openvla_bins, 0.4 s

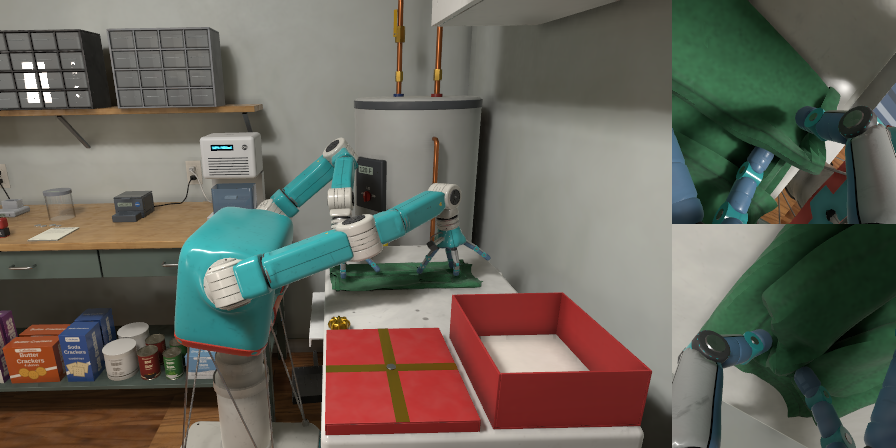R 331 124 1256, 20 93 31, -2 -32 95, 28, tips 0 -21 124, 96 0 109, 0 20 123, -96 0 108. L 20 141 1250, 3 99 -14, 1 -14 -99, 27, tips 0 20 123, 96 0 108, 0 -20 123, -96 0 108. Base. Camera 529, -2 -96 -29

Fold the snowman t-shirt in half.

127 124 131 132 128 128 56 128 128 128 128 128 128 128 128 128 128 128 128 128 125 140 171 127 129 54 128 128 128 128 128 128 128 128 128 128 128 128 128 128 128
